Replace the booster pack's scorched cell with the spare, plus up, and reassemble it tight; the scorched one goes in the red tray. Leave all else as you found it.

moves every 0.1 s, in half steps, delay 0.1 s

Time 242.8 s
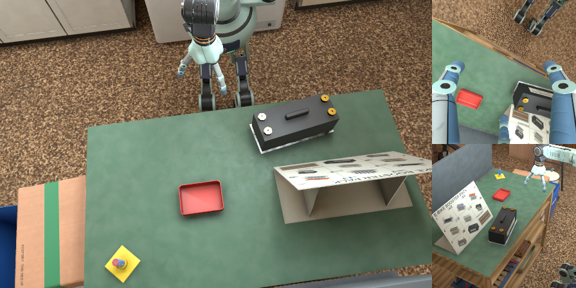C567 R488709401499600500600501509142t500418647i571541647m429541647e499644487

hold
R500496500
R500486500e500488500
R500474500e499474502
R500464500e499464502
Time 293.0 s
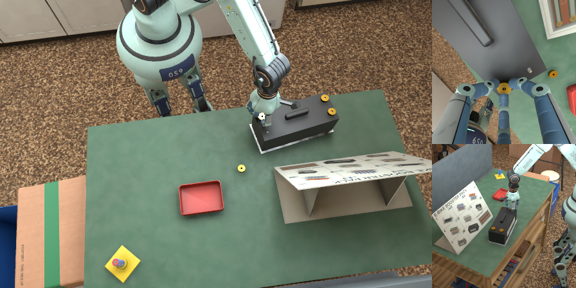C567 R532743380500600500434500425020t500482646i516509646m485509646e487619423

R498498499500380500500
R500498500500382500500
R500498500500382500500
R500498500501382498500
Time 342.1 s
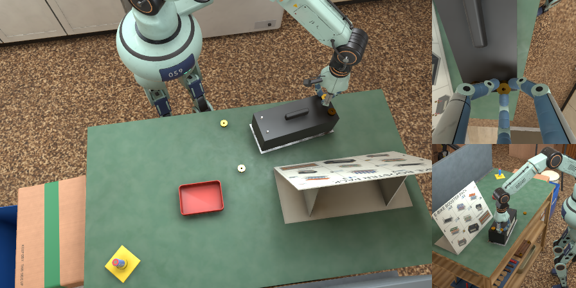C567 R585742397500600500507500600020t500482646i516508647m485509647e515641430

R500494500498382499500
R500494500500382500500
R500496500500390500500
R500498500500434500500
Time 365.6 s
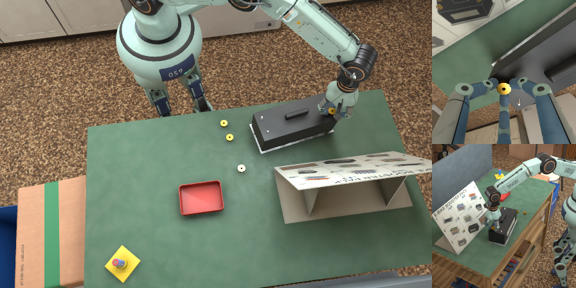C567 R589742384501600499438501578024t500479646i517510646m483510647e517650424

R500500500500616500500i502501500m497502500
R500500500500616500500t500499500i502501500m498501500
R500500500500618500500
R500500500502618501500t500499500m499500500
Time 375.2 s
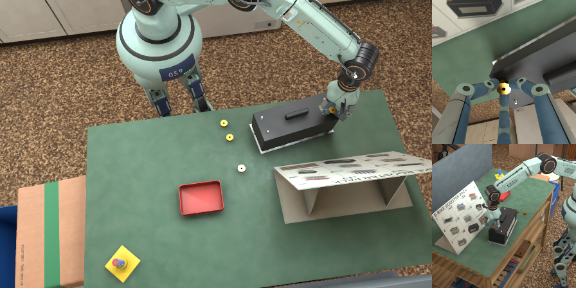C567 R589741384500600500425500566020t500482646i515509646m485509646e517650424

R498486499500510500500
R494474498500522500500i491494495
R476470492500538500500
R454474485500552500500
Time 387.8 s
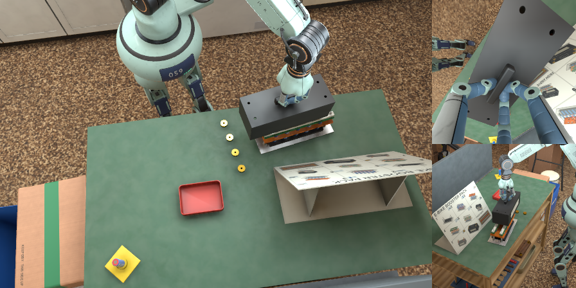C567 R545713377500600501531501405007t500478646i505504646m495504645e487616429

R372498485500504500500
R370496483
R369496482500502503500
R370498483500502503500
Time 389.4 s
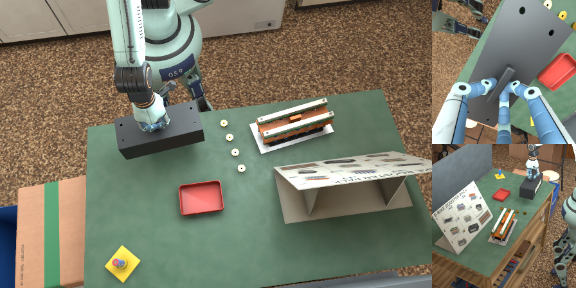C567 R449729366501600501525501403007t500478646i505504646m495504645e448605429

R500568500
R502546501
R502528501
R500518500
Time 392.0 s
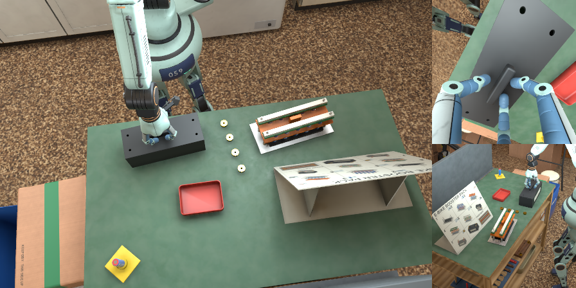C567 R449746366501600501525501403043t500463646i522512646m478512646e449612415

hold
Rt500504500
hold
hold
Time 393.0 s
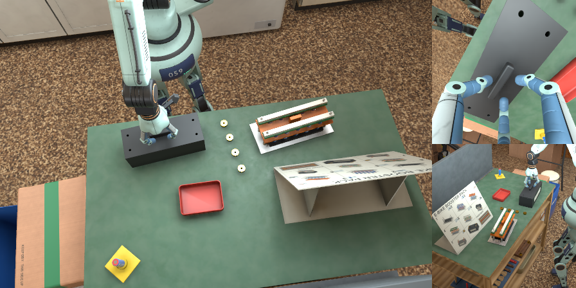C567 R449741366501600501527501404046t500469646i527515647m473515647e449610418

R537456510500448500500
R565478516500440500500
R598492523500426500500
R619498528500414500500
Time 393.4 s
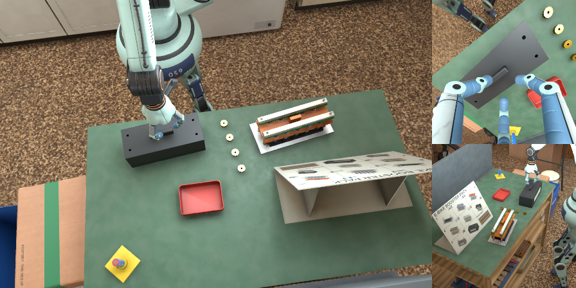C567 R457732368500600501561500421046t500469646i527515647m473515647e452606427

R626500531498410499500
R631502532500408497500
R631502532501410498500
R631500532501410498500
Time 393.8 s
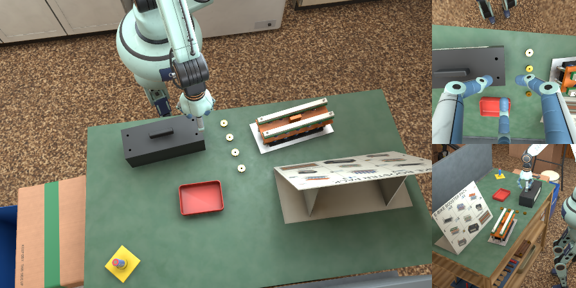C567 R488731375499600500599501486046t500469646i527515647m473515647e464607430

R631500532500408497500
R632502533500406497500
R631502532500408497500
R633500532501408498500
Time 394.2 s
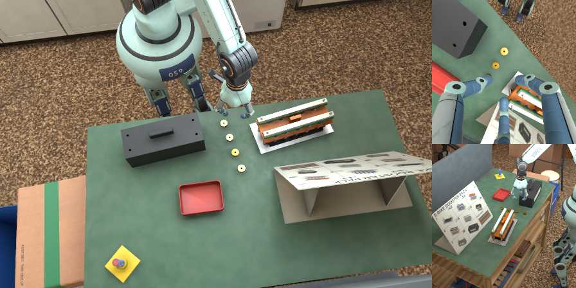C567 R516731382499600500584501554046t500469646i527515647m473515647e477611430

R631500532501408498500
R631502532500408497500
R631502532500408497500
R619506528501414498500t500498500i502501499m498501500
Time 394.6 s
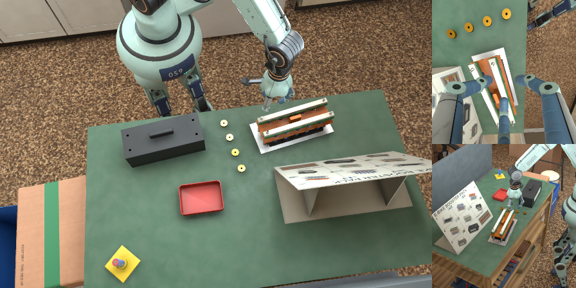C567 R545731389499600499529501596046t500469646i527515647m473515647e491618430

R593516522501426498500
R564524515500440497500i502501500
R532530507500456497500
R512528501500472497500
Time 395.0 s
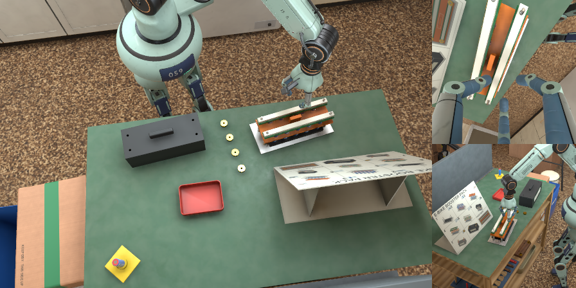C567 R563735393499600499477500597050t500467646i529516647m471516647e501626430

R503514500
R500504500
hold
hold
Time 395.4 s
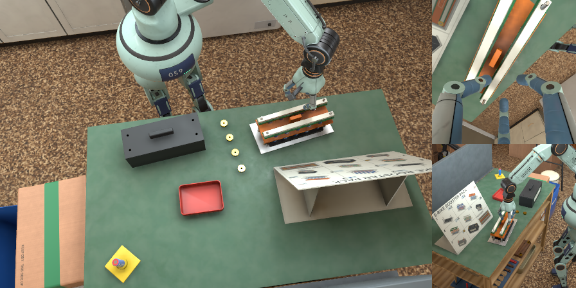C567 R564738393500600499469501595051t500467646i529517647m471516647e502627430

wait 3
R500514500
R500530500
R500540500
R502544501
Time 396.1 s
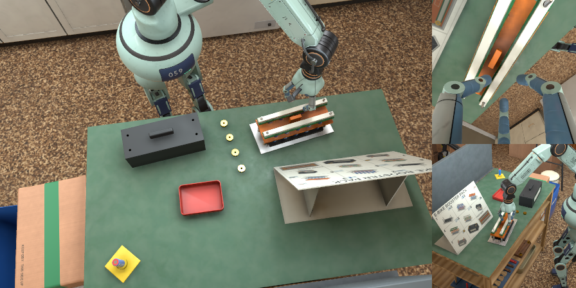C567 R564742393500600499469501595051t500467646i529517647m471516647e504629429

R502540501
R502534501
R499520502
hold
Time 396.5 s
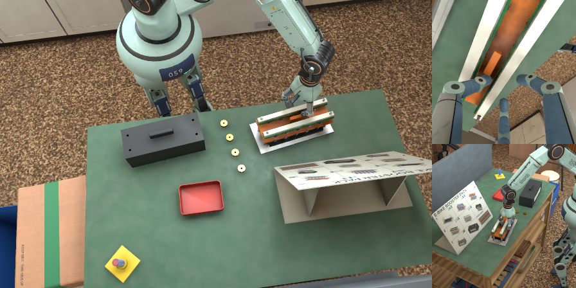C567 R565750393500600499469501595051t500467646i529517647m471516647e506632427

hold
hold
hold
Rt500505500i495497500m505497500
hold
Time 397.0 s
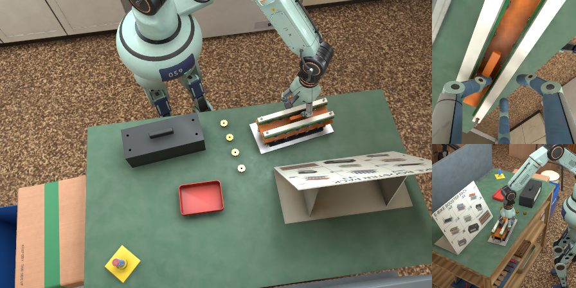C567 R564750393500600499469501595051t500467646i529517647m471516647e506632427

Ri495497500
Rt500498500i495497500m505497500
R500500500t500498500i495497500m505497500
Ri495497500m505497500
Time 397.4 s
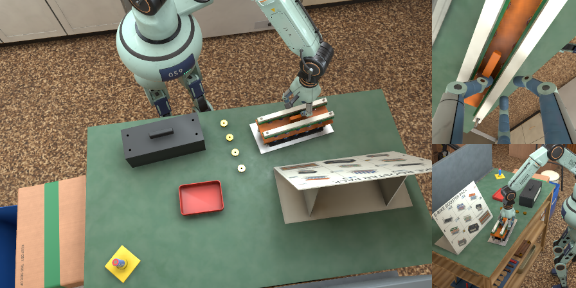C567 R564750393500600499469501595040t500469647i523513647m477513647e506632427

Ri495497500m505497500
Ri495497500m505497500
Ri495497500m505497500
Ri495497500m505497500
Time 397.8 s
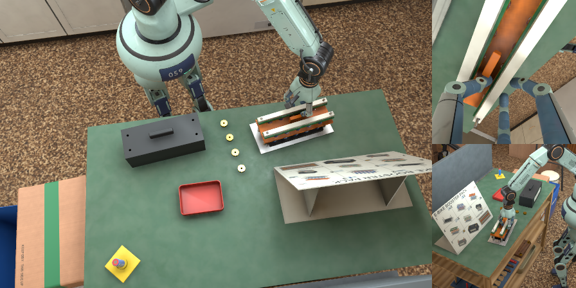C567 R564750393500600499469501595032t500468647i517510647m483510647e506633427

Ri495497500m505497500
Ri495497500m505497500
Ri494497500m505497500
Ri494497499m506497499
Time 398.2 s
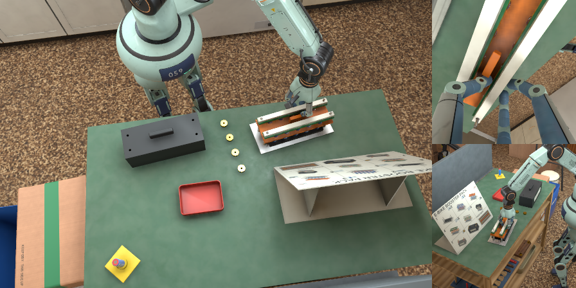C567 R564750393500600499469501595024t500468647i512507647m488507647e506633427

Ri494496499m502499499
Ri494496499
Rt500509497i490494494m510493494
Rt500526489i472483476m529483477
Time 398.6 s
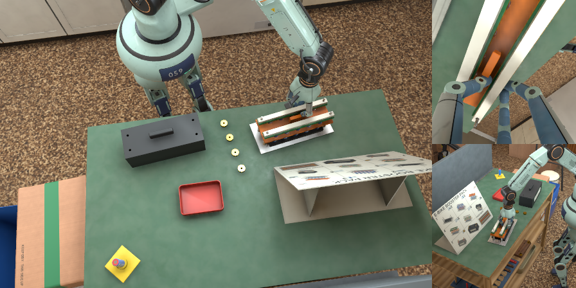C567 R564750393500600499469501595019t500467647i507505648m491506647e506633427

Rt500539478i462477454m540476456
Rt500542474i460476447m541476449
Ri460476448
Ri461476449m540476450
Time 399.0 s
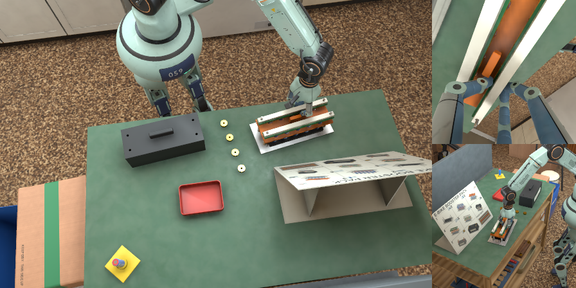C567 R564750393500600499469501595011t500471645i504504645m495504645e506633427

hold
hold
R500500500500500503500
R500498500
R500498500498500506500
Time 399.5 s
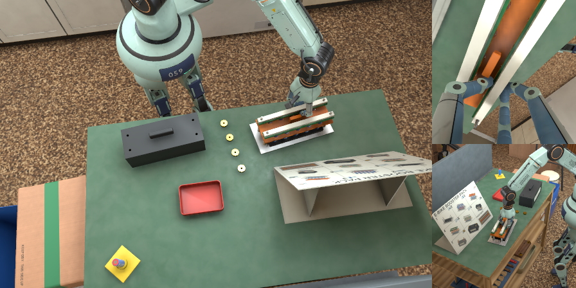C567 R564750393499600500469500595011t500471645i504504645m495504645e507633427

R500496500496500509500
R502496501497500510500
R502496501498500509500
R500494500m539476451
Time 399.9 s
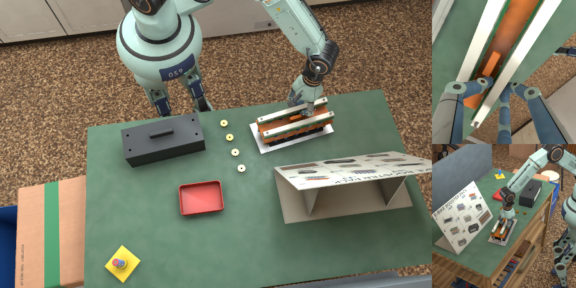C567 R564750393492600498469500595011t500471645i504504645m495504645e509635428

R500492500
R500488500499500502500
R500484500
hold
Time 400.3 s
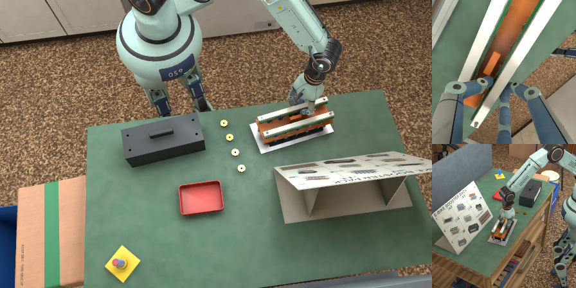C567 R564748393491600497469500595011t500471645i504504645m495504645e509634428

R500496500
hold
hold
hold
R500492500
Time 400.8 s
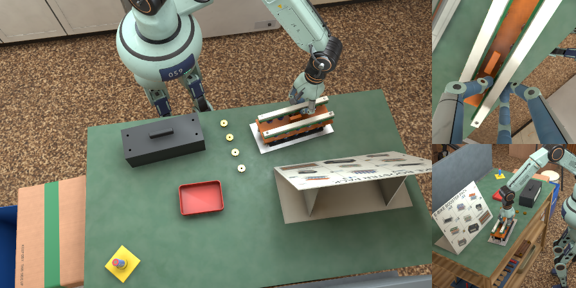C567 R564747393491600497469500595011t500471645i504504645m495504645e508634429

R500486500
R500478500
R500474500501498498500
R500474500
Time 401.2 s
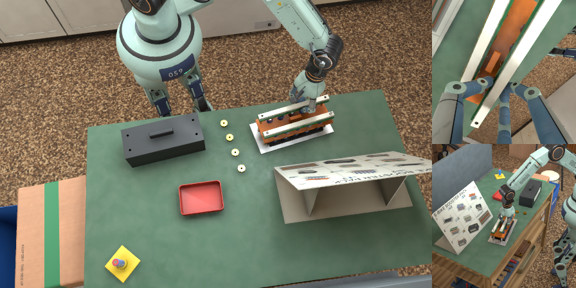C567 R564744393491600497469500595011t500471645i504504645m495504645e507632429

R500478500
R500488500
hold
hold
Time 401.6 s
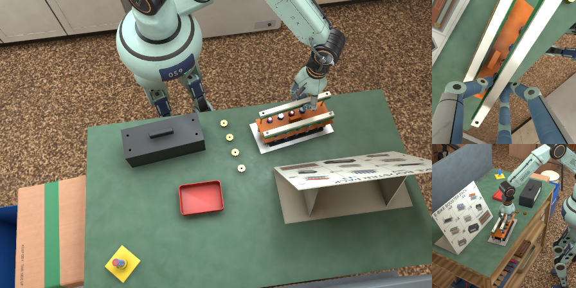C567 R564740393492600497468500595011t500471645i504504645m495504645e506630430

hold
hold
R502500491
R506500482500502500500
R510500470501502498500
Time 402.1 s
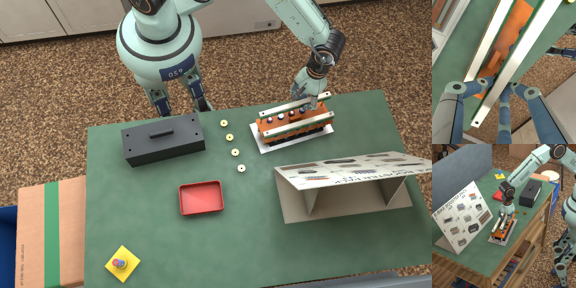C567 R565740393492600497468500595011t500471645i504504645m495504645e506631429

R512500457
R512498454
R513500460500500497500
R510504473
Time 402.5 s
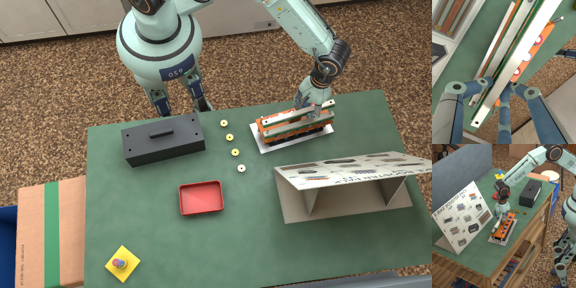C567 R567740384493600498469499595011t500471645i504504645m495504645e507635425

R505508486
R501510496
R498512499
R500510500
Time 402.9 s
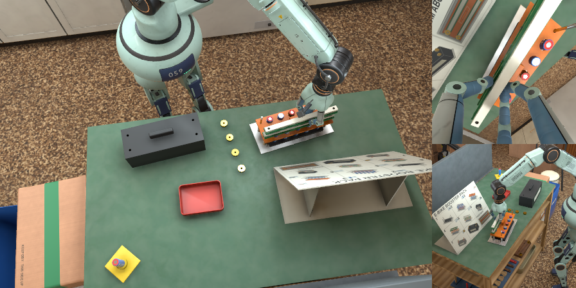C567 R568741380494600498469500595011t500471645i504504645m495504645e508638423

R500510500
hold
hold
hold
